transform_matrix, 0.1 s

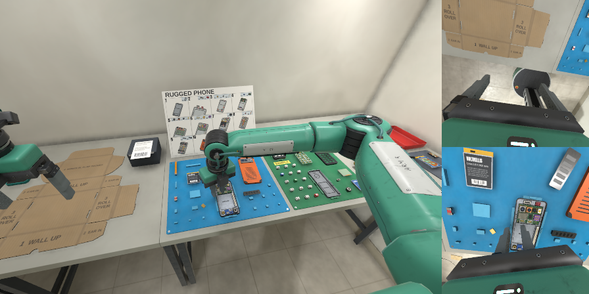R 521 -80 39, 0 0 -100, 30 -95 0, 23. L 432 324 236, 0 0 -100, 0 -100 0, 110. Base. Camera 140 -16 550, 77 -15 -62, -19 -98 0
right matrix: 0.952 0.305 0.001 0.521 0.305 -0.952 0.002 -0.080 0.002 -0.002 -1.000 0.039; gripper: 0.023
left matrix: 1.000 0.001 -0.003 0.432 0.001 -1.000 0.000 0.324 -0.003 0.000 -1.000 0.236; gripper: 0.110
base: 0.000 0.000 0.000

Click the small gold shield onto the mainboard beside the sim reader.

right matrix: 0.857 0.515 0.008 0.501 0.515 -0.857 -0.001 -0.044 0.007 0.005 -1.000 0.034
left matrix: 1.000 0.000 -0.001 0.432 0.000 -1.000 0.000 0.324 -0.001 0.000 -1.000 0.236
